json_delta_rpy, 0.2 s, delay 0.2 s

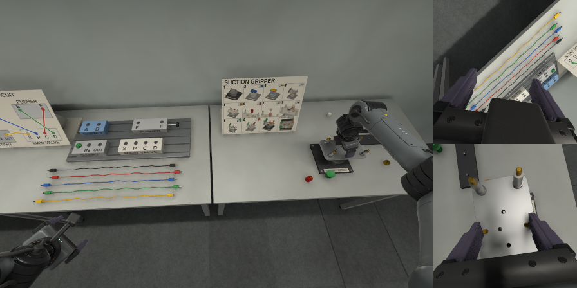R 467 -686 128, -9 -49 -87, -98 18 0, 79. L 347 424 243, 41 24 -88, 73 49 47, 94. Base. Camera 224 -14 850, 47 -11 -87, -22 -98 0

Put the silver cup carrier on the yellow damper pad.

{"right": {"position": {"x": 0.0, "y": -0.3, "z": -6.9}, "grip": 0.74}}
